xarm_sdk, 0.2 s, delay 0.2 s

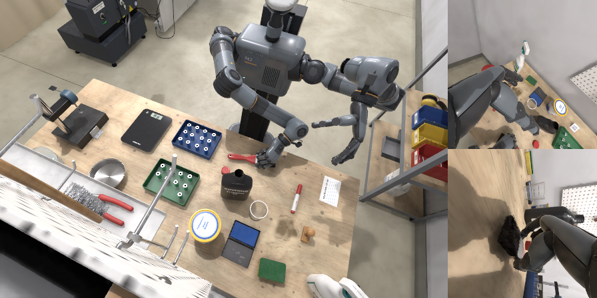R 453 136 27, 15 -67 -73, 99 10 11, 28, tips 12 14 123, 26 73 125, 6 44 69, -13 40 61. L 529 302 404, 49 -63 -60, -51 -77 39, 96, tips 17 13 122, 29 -106 123, 6 -107 125, -18 -107 121. Camera 964 148 943, -47 -17 -87, -40 92 4
right.set_servo_cartesian([453.0, 135.6, 27.2, 171.4, 42.3, 90.0])
right.set_gripper_position(246)
right.move_thumb(11.8, 13.9, 123.2)
right.move_index(25.9, 72.7, 124.7)
right.move_middle(5.6, 43.7, 68.9)
right.move_ring(-13.2, 40.2, 61.1)
left.set_servo_cartesian([529.2, 301.7, 404.1, 147.1, -44.1, -9.2])
left.set_gripper_position(850)
left.move_thumb(16.8, 12.6, 122.0)
left.move_index(29.1, -105.9, 123.5)
left.move_middle(5.6, -106.9, 124.6)
left.move_ring(-18.0, -107.0, 121.0)

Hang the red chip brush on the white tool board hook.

right.set_servo_cartesian([452.6, 135.9, 65.9, 171.4, 42.3, 90.0])
right.set_gripper_position(121)
right.move_thumb(21.1, 43.7, 117.4)
right.move_index(23.9, 44.6, 115.8)
right.move_middle(5.6, 43.8, 64.0)
right.move_ring(-13.3, 41.3, 57.4)
left.set_servo_cartesian([529.0, 301.5, 404.3, 147.1, -44.1, -9.2])
